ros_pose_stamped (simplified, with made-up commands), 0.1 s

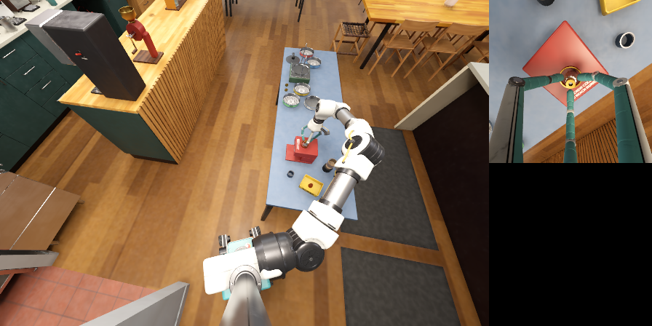R 598 -556 170, 0 0 -100, 10 100 0, 31, tips 0 -22 199, 19 11 199, -19 11 199. Base. Camera 59 -25 1087, 46 -10 -89, -21 -98 -1
pose: {position: {x: 0.5979, y: -0.5556, z: 0.1696}, orientation: {x: -0.049, y: -0.999, z: 0.000, w: 0.002}}
gripper: {position: 0.0307}
thumb: {thumb_x: 0.0000, thumb_y: -0.0216, thumb_z: 0.1990}
index: {index_x: 0.0188, index_y: 0.0108, index_z: 0.1991}
middle: {middle_x: -0.0192, middle_y: 0.0108, middle_z: 0.1993}
base: {forward: 0.0000, left: 0.0000, turn_left: 0.000}

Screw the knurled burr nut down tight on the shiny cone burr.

pose: {position: {x: 0.5980, y: -0.5555, z: 0.1699}, orientation: {x: 0.267, y: -0.964, z: 0.000, w: 0.002}}
gripper: {position: 0.0312}
thumb: {thumb_x: 0.0000, thumb_y: -0.0208, thumb_z: 0.1989}
index: {index_x: 0.0193, index_y: 0.0114, index_z: 0.1991}
middle: {middle_x: -0.0195, middle_y: 0.0110, middle_z: 0.1992}
base: {forward: 0.0001, left: 0.0001, turn_left: 0.000}
